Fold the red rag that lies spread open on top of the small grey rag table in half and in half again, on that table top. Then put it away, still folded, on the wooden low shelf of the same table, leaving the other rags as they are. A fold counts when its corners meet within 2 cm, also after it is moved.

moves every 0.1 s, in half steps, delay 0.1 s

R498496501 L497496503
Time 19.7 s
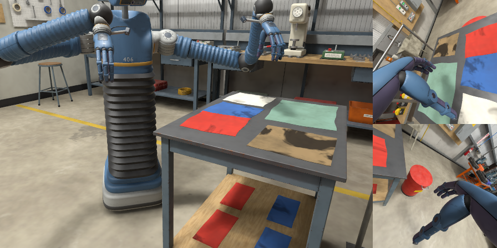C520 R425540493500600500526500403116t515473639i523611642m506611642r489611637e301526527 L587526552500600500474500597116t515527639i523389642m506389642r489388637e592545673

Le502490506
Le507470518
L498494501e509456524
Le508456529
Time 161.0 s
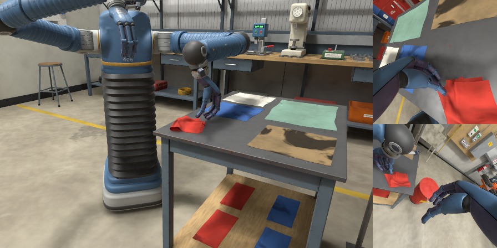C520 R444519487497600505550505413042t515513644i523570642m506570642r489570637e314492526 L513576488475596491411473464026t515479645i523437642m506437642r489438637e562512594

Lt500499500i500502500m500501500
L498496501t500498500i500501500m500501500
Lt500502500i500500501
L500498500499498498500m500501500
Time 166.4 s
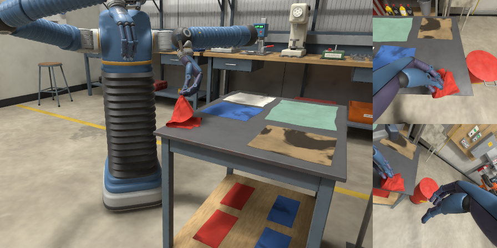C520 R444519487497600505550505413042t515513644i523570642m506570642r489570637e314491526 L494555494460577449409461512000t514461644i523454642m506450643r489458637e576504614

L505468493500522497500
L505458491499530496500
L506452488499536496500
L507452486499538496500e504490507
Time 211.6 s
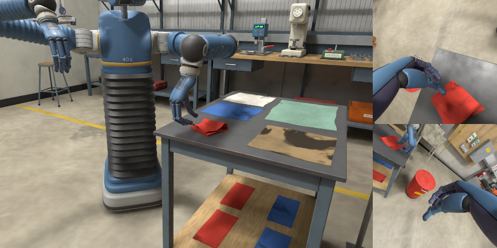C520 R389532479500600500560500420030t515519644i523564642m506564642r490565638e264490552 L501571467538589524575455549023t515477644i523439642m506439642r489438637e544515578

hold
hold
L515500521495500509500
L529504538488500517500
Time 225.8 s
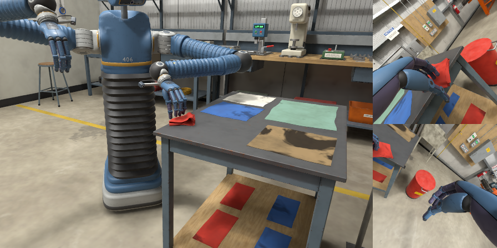C520 R389532479500600500560500420030t515519644i523564642m506564642r490565638e264490552 L484582506522590462456544578057t515495644i523423642m506423642r489422638e570537607

L497514503466496481500i500501500m500501500e486524486
L498512501468494480500t500498500i500502500e483522483
L498512501468494480500t500493501i500504500m500502500r501501500
L498510501469496481500t500499500i500501500m500501500
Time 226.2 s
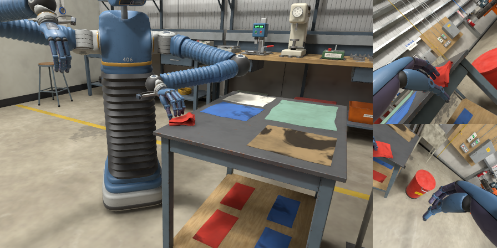C520 R389532479500600500560500420030t515519644i523564642m506564642r490565638e264490551 L484584506536574443462567563055t515494644i523424642m506424642r489422638e568542605

L500512500472496482500t500497501i500503500m500502500r500503500
L502508499473494483500t500501499i500501500r500501500e479520481
L500506497473494483500t500498500i500502500r500504500e479514478
L500504497473496483500t500493500i500504499m500502499r500503500
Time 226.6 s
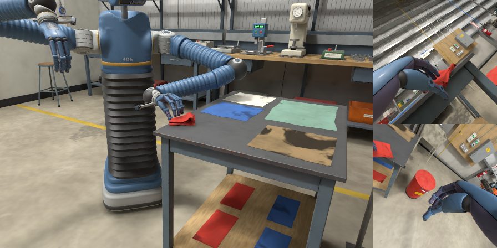C520 R389532479500600500560500420030t515519644i523564642m506564642r490565638e264490551 L485586504547553429471585544049t515491644i523427642m506426642r490425638e563547600

L500504497476496483500t500499500i500501500m500502500e481530490
Lt500496501i500503500r500504500
L501498502495498497500t500503500i500499501r500500499
Li500499500r500499500
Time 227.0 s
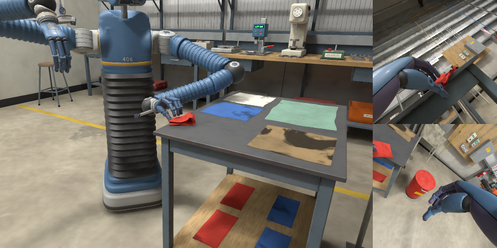C520 R389532479500600500560500420030t515519644i523564642m506564642r490565638e264490551 L485586503552541425477591534043t515487645i523430642m506428642r490429638e561550599

Lt500503499
hold
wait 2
L503496500
hold
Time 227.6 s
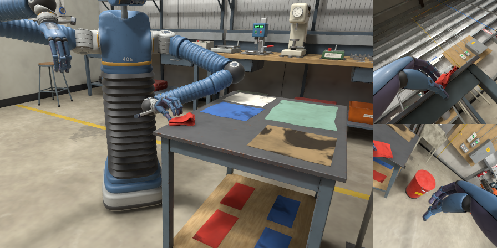C520 R389532479500600500560500420030t515519644i523564642m506564642r490565638e264490551 L485586503553541425477591533046t515489644i523428642m506428642r490427638e560550599

hold
hold
L502502499493502495500t500503500i500497500m500498500r500498500e499526508
L501508494487504490500t500502500i500498500e497546515
L504514492483506488500t500505499i500495500m500496500r500495500e496554521
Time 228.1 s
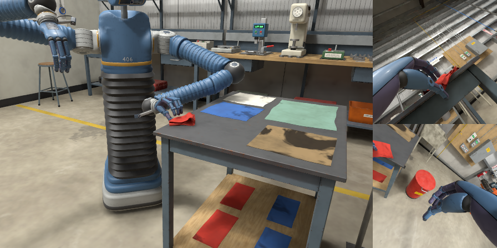C520 R389532479500600500560500420030t515519644i523564642m506564642r490565638e264490551 L485586503553539424478592532047t515490644i523428642m506427642r490427638e560552600

L505508491481506490500t500502500i500498500m500498500r500498500e496548521
L505504493484506490500t500503499i500497500m500497500r500497500e497540518
L501496502500500500500t500502500
L502494499
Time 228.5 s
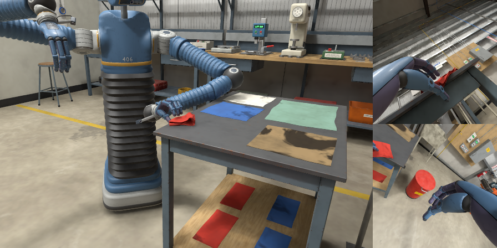C520 R389532479500600500560500420030t515519644i523564642m506564642r490565638e264490551 L485587501553530420484595525055t515494644i523423642m506423642r490423638e560559603

hold
hold
hold
L498494504501502502500t500499500i500502500m500502500r500501500e501510507
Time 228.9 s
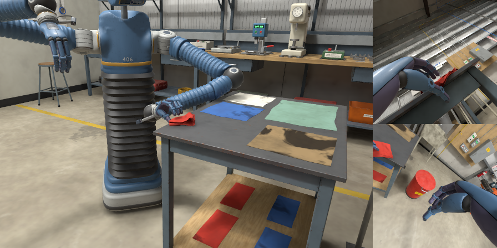C520 R389532479500600500560500420030t515519644i523564642m506564642r490565638e264490551 L485587501553530421484595525057t515495644i523423642m506422642r490422637e560558602

L498490504503504503500t500497500m500501500r500504500e506514513
L498488507503506503500t500492501i500504499m500502499r500506500e507508512
L495488507504506505500t500498500i500502500m500502500r500502500
L495486507505506503500i500500501m500501500r500502500
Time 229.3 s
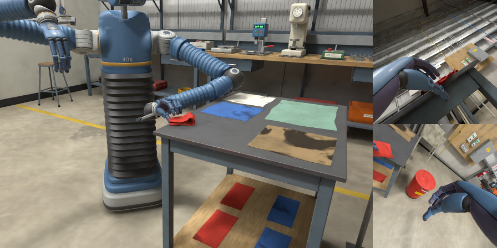C520 R389532479500600500560500420030t515519644i523564642m506564642r490565638e264490551 L484586502550532420483595527050t515490644i523426641m506424641r490427638e561560604

L497486505504504502500t500496500i500502500m500501500r500503500
L497486505503504503500t500499500i500501500m500501500r500502500
L498486504503504503500t500496500i500504500m500504500r500503500
L500488503t500497500i500504500r500503500
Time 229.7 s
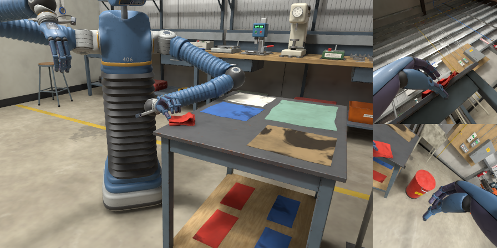C520 R389532479500600500560500420030t515519644i523564642m506564642r490565638e264490551 L483583502546536419482593531046t515488644i523427642m506427642r490429637e563558606

L500490503501500502500i500505500m500504500
Li500501500m500500501r500502500
Lt500493501i500503500m500502500r500504500
L501496502t500501500i500501500m500502500r500499500
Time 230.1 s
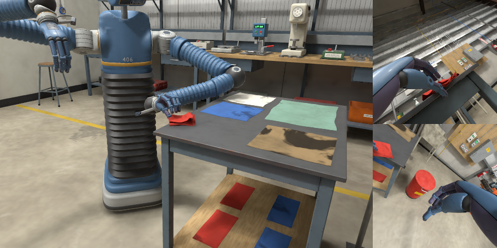C520 R389532479500600500560500420030t515519644i523564642m506564642r490565638e264490551 L483583502546537419481593532039t515484644i523431642m506429642r490432637e563558606

Lm500503500r500499500
Lr500498500
Lt500501500
L500496503t500498500i500501500m500502500r500502500
L498494504t500496501i500502500m500501500r500505500
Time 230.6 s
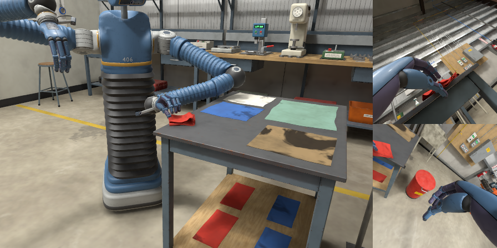C520 R389532479500600500560500420030t515519644i523564642m506564642r490565638e264490551 L483582502546537419481593532038t515485644i523433642m506432642r490432638e563558606

L497492505t500500499i500500501r500502500
L498490507t500498500i500503500m500503500r500501500
L499490506t500497500i500502499m500502499r500503500
L500490503t500499500i500502500m500501500r500502500
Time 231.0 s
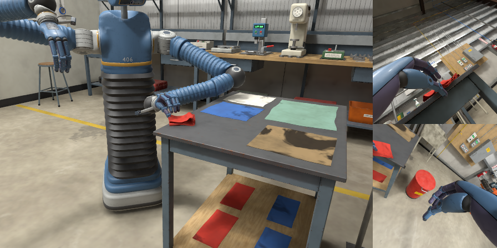C520 R389532479500600500560500420030t515519644i523564642m506564642r490565638e264490551 L482581503546537419481593532033t515483644i523435642m506435642r490435638e563558606

L500492503t500498500i500502500m500502500
L500494503t500495500i500503499r500503500
Lt499500500i500501500m500501500r500501500
Lt500501500r500499500
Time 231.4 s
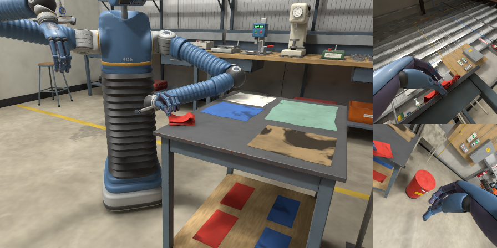C520 R389532479500600500560500420030t515519644i523564642m506564642r490565638e264490551 L482581503546537419481593532026t515478645i523438641m506437642r490438638e563557606

Lt500501500m500501500
Lm500501500
L501492502
L502488499499500498500
